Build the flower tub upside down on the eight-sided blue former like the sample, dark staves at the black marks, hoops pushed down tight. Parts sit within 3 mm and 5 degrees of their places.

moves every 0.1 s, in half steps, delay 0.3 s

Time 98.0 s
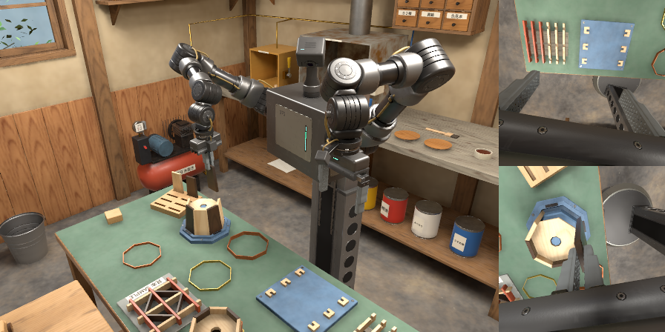C527 R460672582505600506573492568007e437581636 L552628450500600500447500585110e604558485

hold
hold
R500516500
R500538500
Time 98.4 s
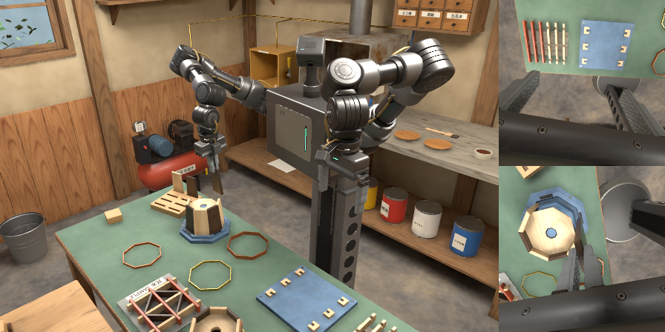C527 R463672579506600506575492566007e438581630 L551628450500600500447500585110e604558485

R499570502
R499590502e476556474
R499600502e477564469
R498596499497500501500
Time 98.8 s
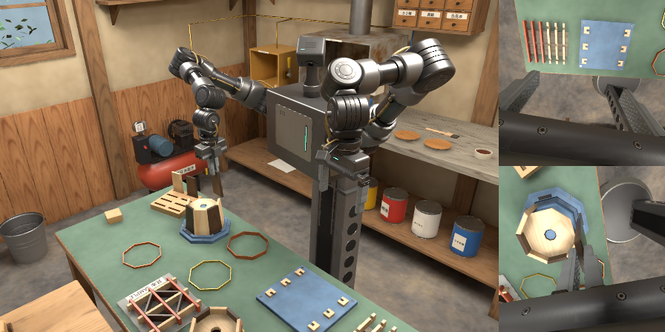C527 R463678579506600506575492566007e436586628 L552628450500600500447500585110e604558485

R497576498
R497558498
R498540496
R499530497
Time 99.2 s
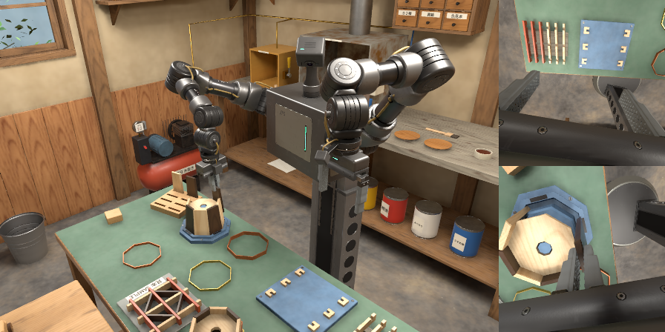C527 R463695579506600505575492566007e433595624 L551628450500600500447500585110e604558485

R501518498
R502508501502500501516
hold
hold
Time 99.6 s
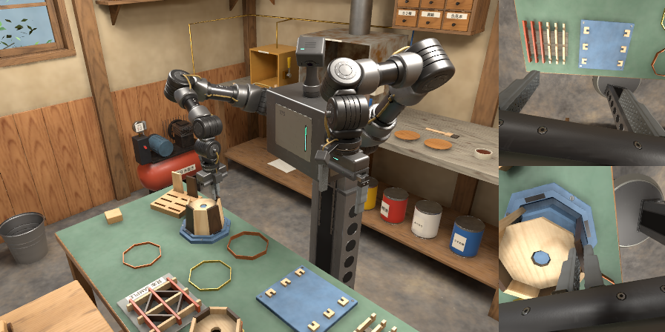C527 R463702578506600505575492566007e431602621 L551628450500600500447500585110e604558485

hold
hold
hold
R500498500
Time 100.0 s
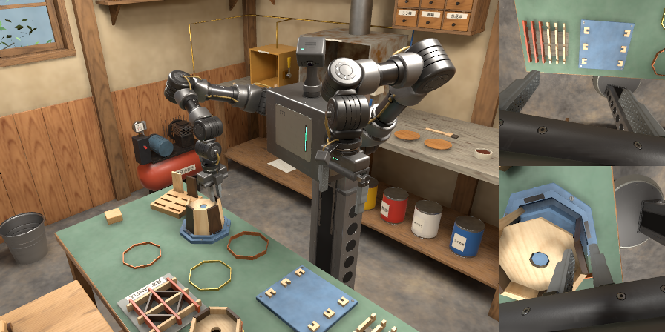C527 R463703578505600506575492566023e431603620 L552628450500600500447500585110e604558485

hold
hold
hold
R498478499
R493456503
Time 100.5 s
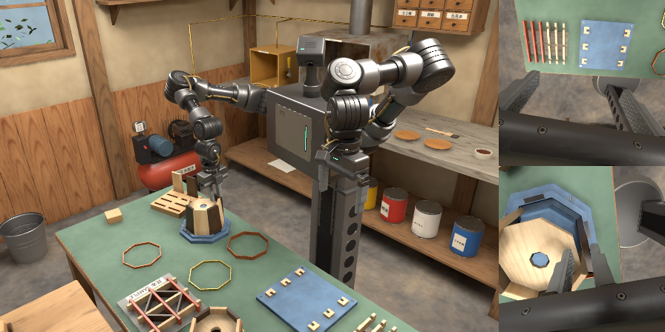C527 R463703578505600506575492566023e431603620 L552628450500600500447500585110e604558485

R472446527497494501500e498454553
R445454558497490501500e488460589
R419474589496486502500e477480620
R408492608496484502503e478496635
R400502617496482502500
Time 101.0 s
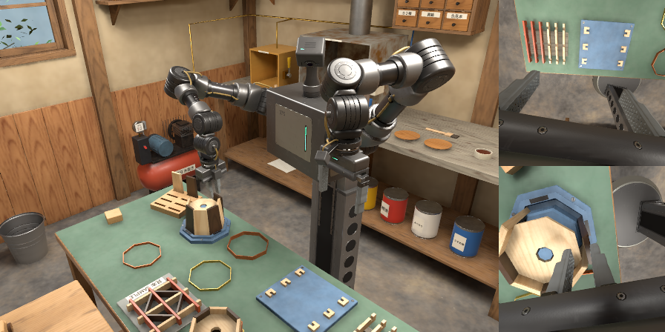C527 R460696581505600505573493567023e431596629 L552628449500600500447500585110e604558485

R401502615496482502500
R402502613498482503500
R405502613498482503500e510516628
R406504611498482503500e517516617
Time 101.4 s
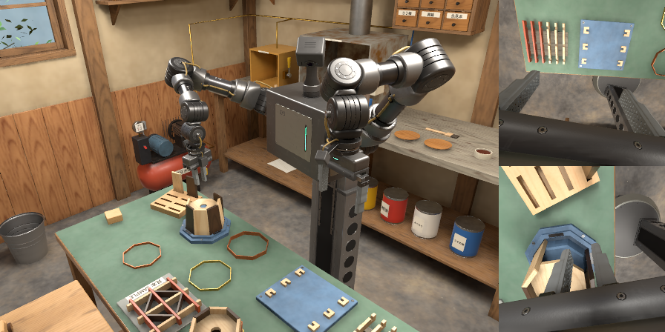C527 R442694601504600502566496575026e427597656 L551628450500600500447500585110e604558485

R410504604497484505500e522516605
R427502584498486503500
R448502562500490504500
R471500532501494503500
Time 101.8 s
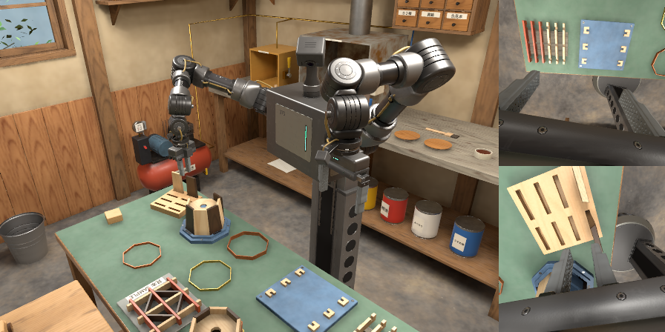C527 R424694621502600501557498582026e430600679 L552628450500600500447500585110e604558485

hold
hold
hold
hold
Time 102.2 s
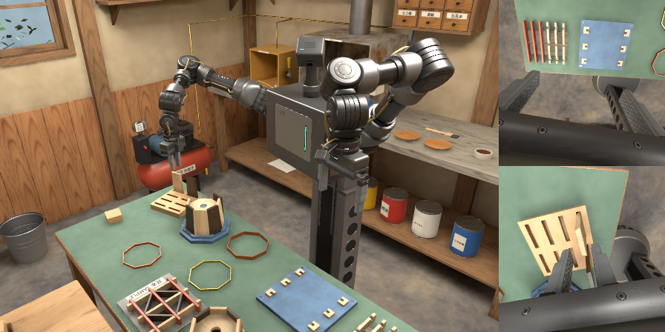C527 R415695632500600500552500585026e432602686 L551627450500600500447500585110e604558485

hold
hold
hold
hold
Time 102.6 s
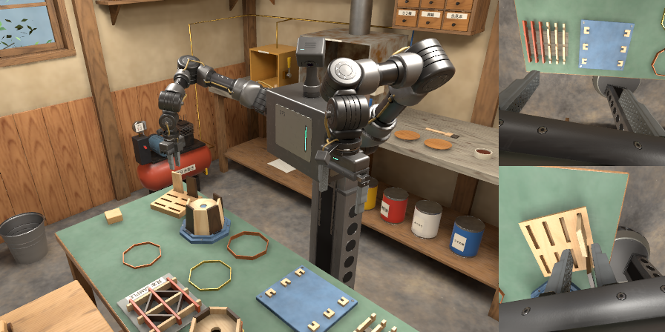C527 R415694632500600500552500585026e432602686 L551628450500600500447500585110e604558485

hold
R500518500
R500538500
R502554501e486546500
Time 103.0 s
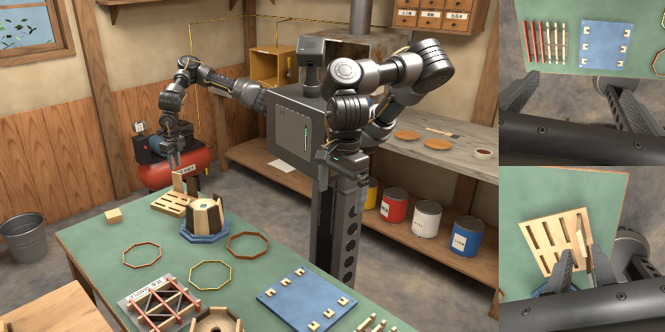C527 R415694632500600500552500585026e432602686 L551628450500600500447500585110e604558485

R500550500500500500473
R500534500
hold
hold
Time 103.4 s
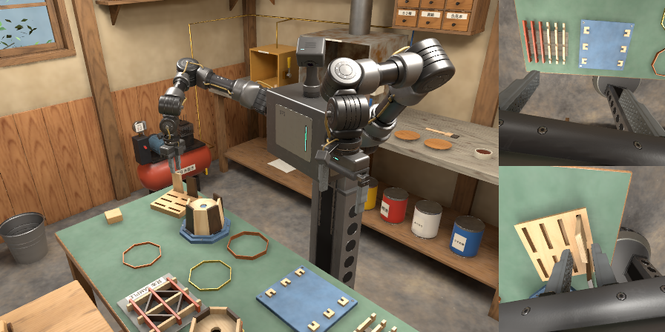C527 R415700632500600500552500585026e430606685 L552628450500600500447500585110e604558485

hold
hold
R499496502
R499478502
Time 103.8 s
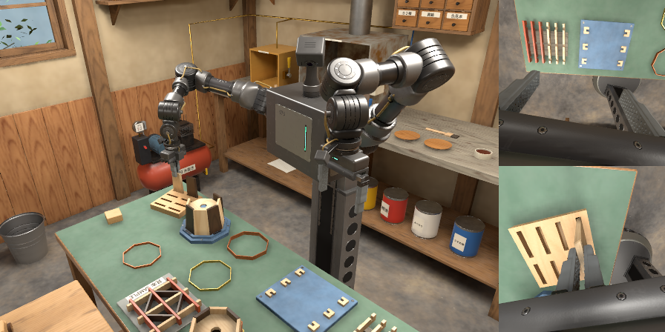C527 R415704632500600500552500585008e429610685 L551628450500600500447500585110e604558485

R500452500
R501414498
R501384498
R501362498e532420508
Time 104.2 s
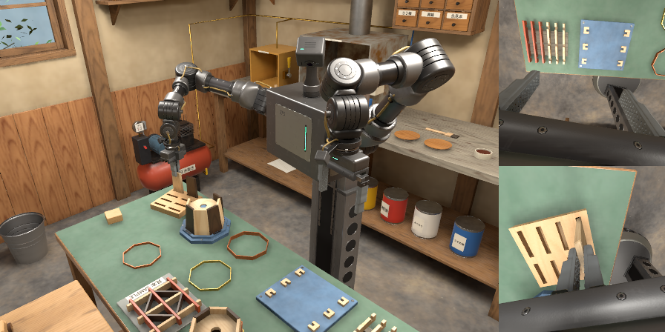C527 R415703632500600500552500585007e429609686 L551628450500600500447500585110e604558485

R507360493500498500500e538404495
R532392459503488499500e527410465
R563438421506478499500e506434429
R585482393507468497500e490454398
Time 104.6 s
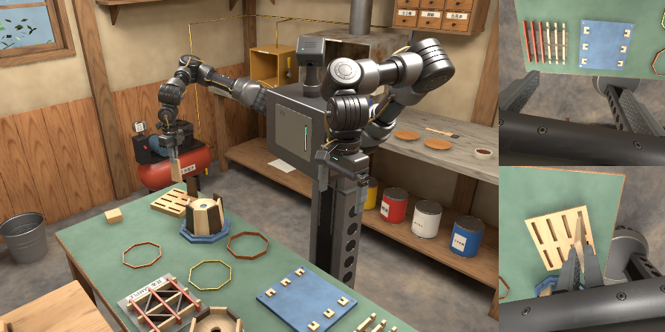C527 R415684632500600500552500585007e433600688 L551628450500600500447500585110e604558485

R591500380507466497500
R594510379507464497500
R594512382505466496500
R592510385505466496500e507482363
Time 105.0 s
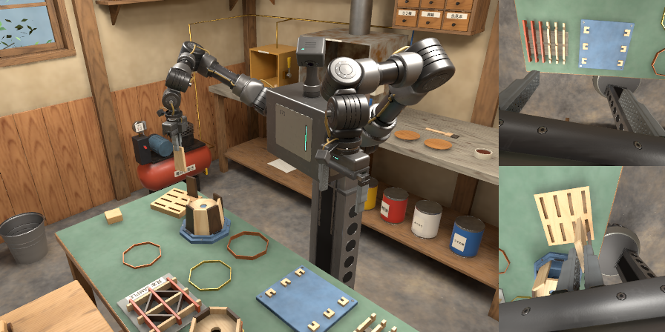C527 R424669620499600502542498591007e436585677 L552627450500600500447500585110e604558485

R586510391504468498500e517484367
R569508411504474498500e518490391
R552506436502482497500e515498422
R525504466499490497500e508500460
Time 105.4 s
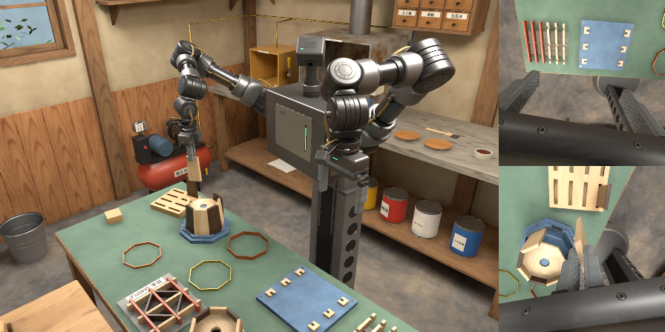C527 R444671595500600507518493598007e436580645 L551628450500600500447500585110e604558485

R509502489
hold
hold
R500500500
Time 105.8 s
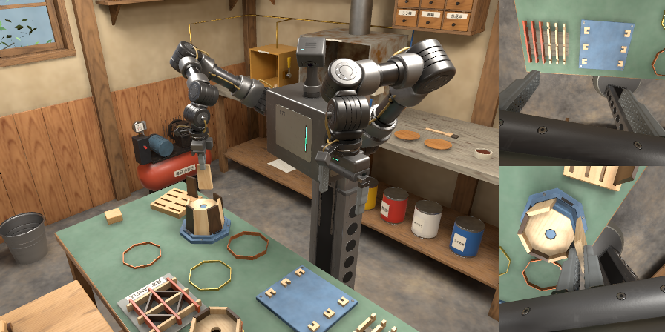C527 R453672584501600509507491599007e438579635 L552628449500600500447500585110e604558485

R501510498
R500526500
R499552502
R497578501
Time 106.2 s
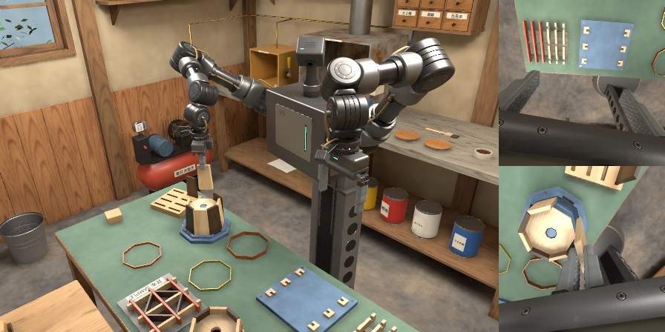C527 R452672585501600508506492599007e438579635 L551628450500600500447500585110e604558485

R499596502
R498600499
R499588497e482558472
R500568496
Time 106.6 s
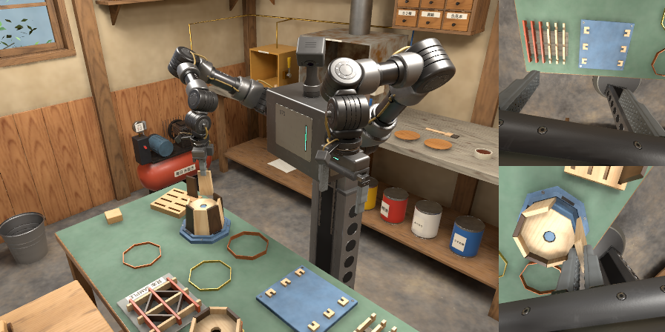C527 R452681584501600508506492599007e435585632 L552628450500600500447500585110e604558485

R500550496
R502534497
R503524499
hold
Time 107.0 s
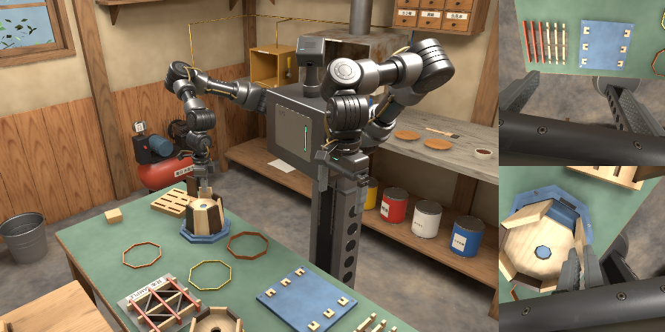C527 R452698584501600509506491599007e431597627 L551628450500600500447500585110e604558485

R502504501500500500516
hold
hold
hold
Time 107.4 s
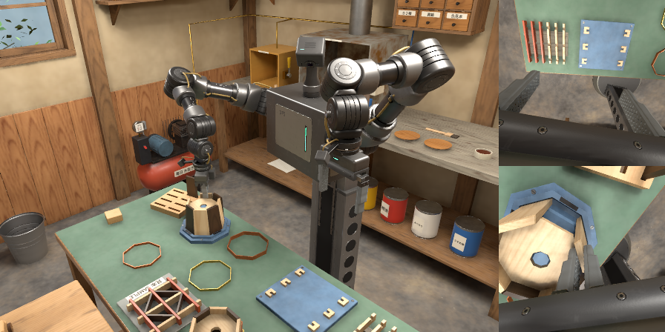C527 R452703583500600508506492599007e430601625 L551628450500600500447500585110e604558485

hold
hold
hold
hold
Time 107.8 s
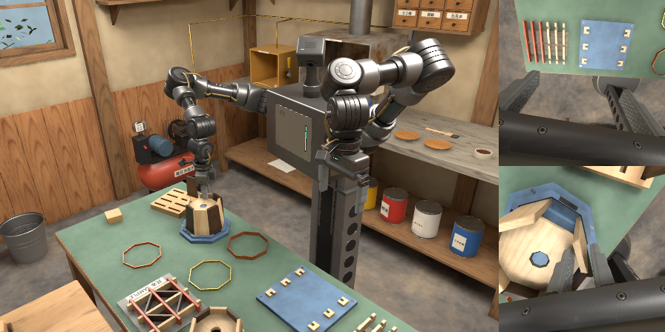C527 R453703583500600508506492599023e430601625 L551628450500600500447500585110e604558485

R498484499
R497466501500502500500
R488450516499508502500
R479448538497516501503
R463464571496526502500
R450486596494534501500e482494621
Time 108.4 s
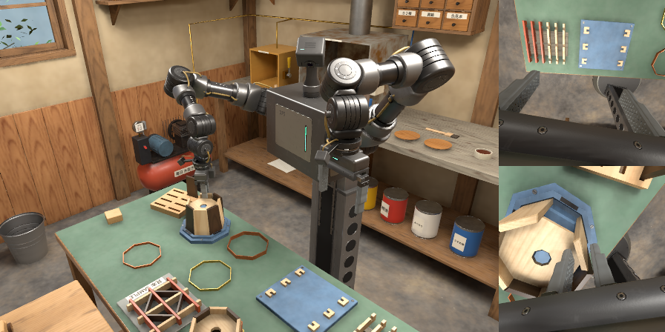C527 R452700583500600508507492599023e431599626 L551628450500600500447500585110e604558485

R442504612493538503500e484506636
R441506611494540501500
R445506607494538501500
R451502594494534501500
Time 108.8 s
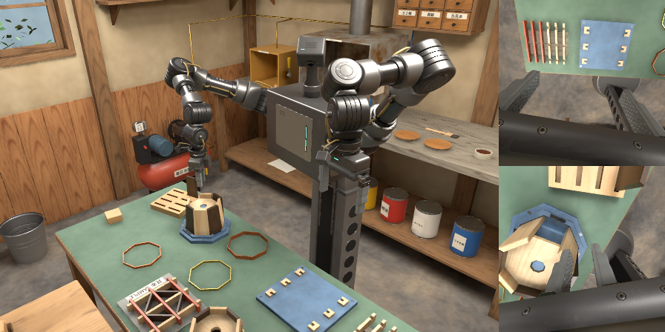C527 R446693594500600506521495598026e429595642 L552628450500600500447500585110e604558485

R464502574496526502500
R475502552497518501500
R486502527500510500500
R494500510
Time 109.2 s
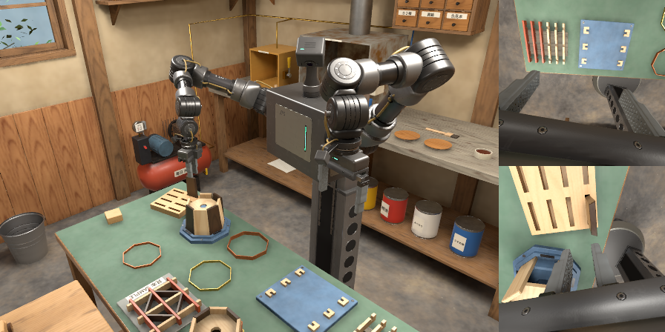C527 R435694616500600500547500588026e429599673 L551628450500600500447500585110e604558485

hold
hold
hold
R500500500
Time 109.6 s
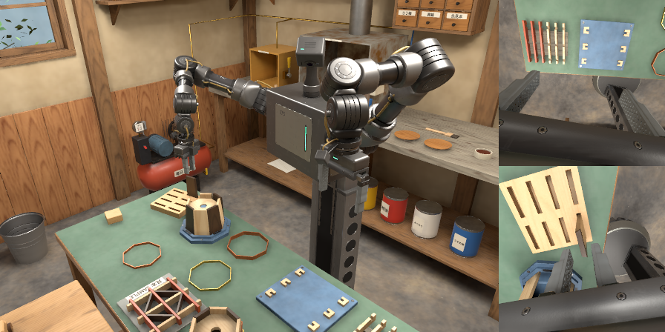C527 R432695622500600500552500585026e429600677 L551628450500600500447500585110e604558485

R500504500
R500520500e496506495
R500538500e492516490
R500550500e487528490
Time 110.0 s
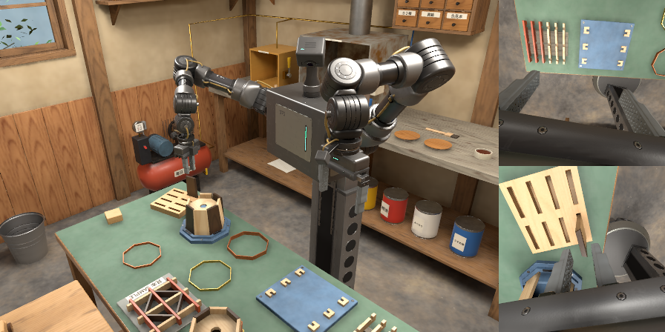C527 R432694622500600500552500585026e429600677 L552628450500600500447500585110e604558485

R500550500500500500473e485540493
R500534500e489532498
hold
hold
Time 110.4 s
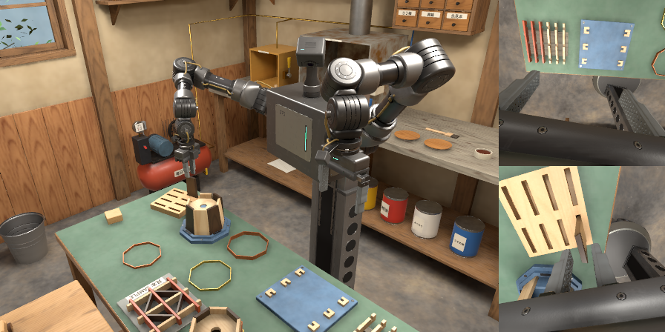C527 R432702621500600500552500585026e427605675 L552628450500600500447500585110e604558485

R500496500
R500478500
R500454500
R500416500
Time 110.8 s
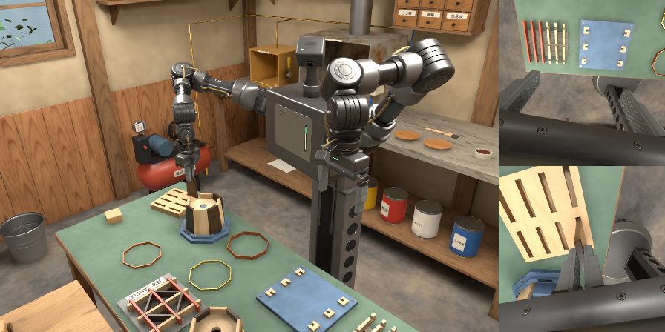C527 R432704621500600500552500585008e427607675 L551628450500600500447500585110e604558485

R500386500
R501362498e538418521
R504362490500492500500e540416511
R511394455503460502500e526422462
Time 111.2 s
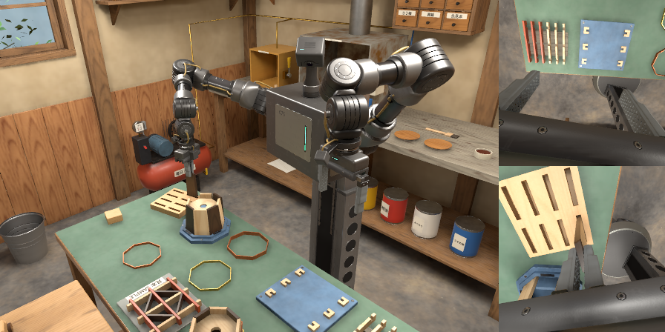C527 R432694621500600500552500585007e430599678 L551628450500600500447500585110e604558485

R519436413505422503500e508438406
R525480379508394503500e497454360
R528502364509382501500e500470345
R528512367509384501500e506482346
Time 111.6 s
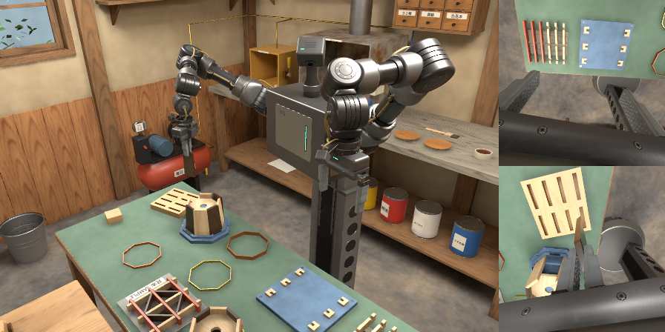C527 R433672619499600500545501589007e435588678 L552627450500600500447500585110e604558485

R527512376509388501500e514490356
R521508405507412500500e517494388
R516508432506438499500e515498422
R508504465501466498500e510498461
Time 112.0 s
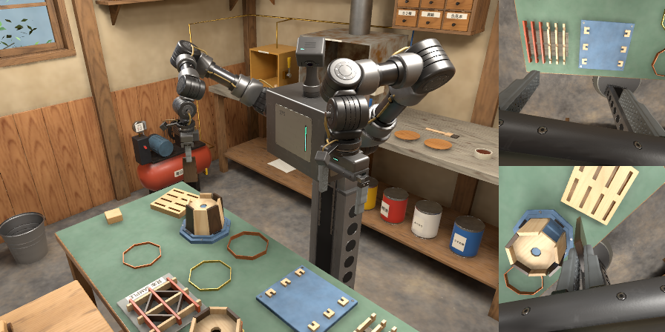C527 R438671595497600505475494597007e435581650 L551628449500600500447500585110e604558485

R501502487
R498500499
hold
hold
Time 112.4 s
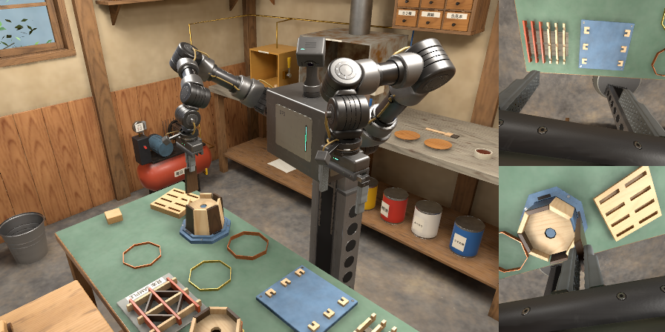C527 R441672581494600507435491575007e438580633 L552628450500600500447500585110e604558485

R500516500
R500536500
R499570502
R499590502
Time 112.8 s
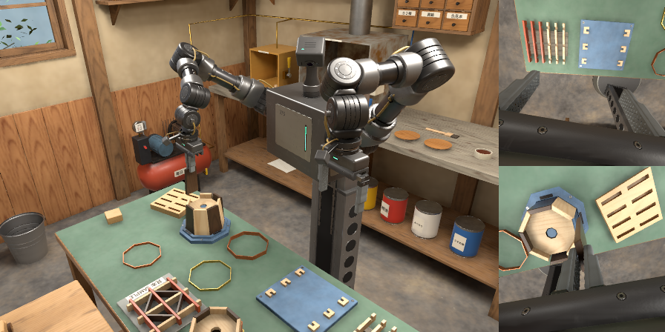C527 R441672580494600506434492575007e438580633 L551628450500600500447500585110e604558485

R501600503
R502594501498500499500
R504578498
R505560496e490538482
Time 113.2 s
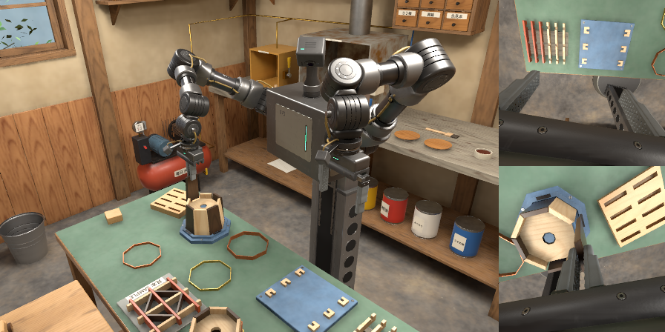C527 R441686580495600506434492575007e433590630 L552628450500600500447500585110e604558485

R504542498
R501530498
R500516500
R500506500500500500516
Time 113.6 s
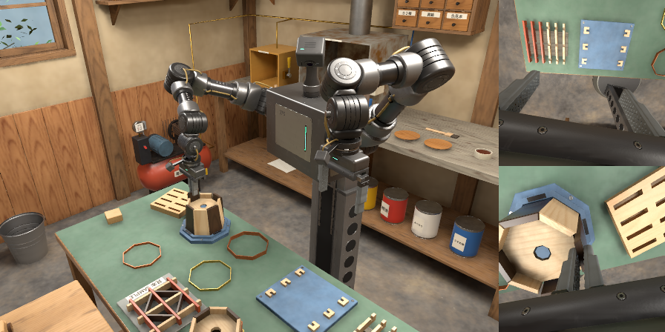C527 R441699580495600506434492575007e431598627 L551628450500600500447500585110e604558485

hold
hold
hold
hold
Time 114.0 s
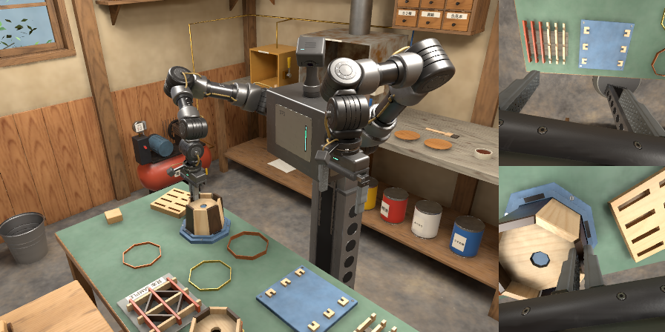C527 R442703580495600506434492575007e430600626 L552628450500600500447500585110e604558485

hold
hold
hold
R500482500
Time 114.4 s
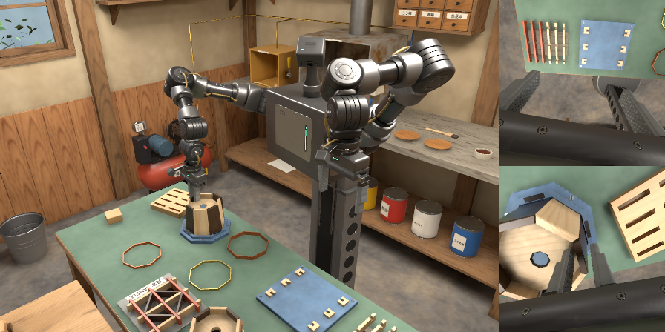C527 R442703580495600506434492575023e430601626 L552628450500600500447500585110e604558485

R501462498
R502448497
R505448496
R504466498
hold
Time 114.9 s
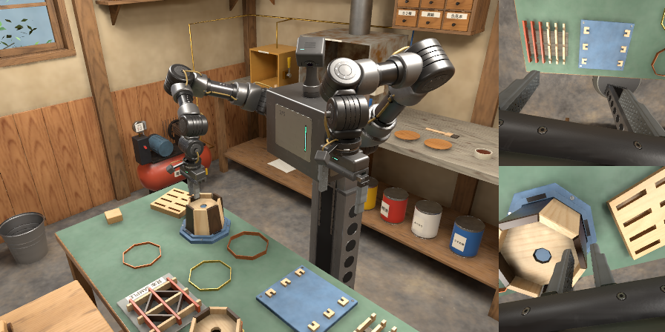C527 R442698580495600506434492575023e431598626 L551628450500600500447500585110e604558485

hold
hold
hold
L504502500
